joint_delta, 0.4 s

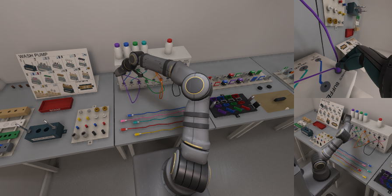R joints 27 53 67 77 -30 36 -91, 624 201 183, 69 0 -73, -19 97 -17, 0, tips 17 32 105, 15 43 105, 6 37 54. Torso joints 569. Base. Head -10 51. Camera 14 145 676, 62 -11 -78, -17 -98 0

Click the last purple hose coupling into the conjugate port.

R504494503508502500503500t496501499i499502500m500500503
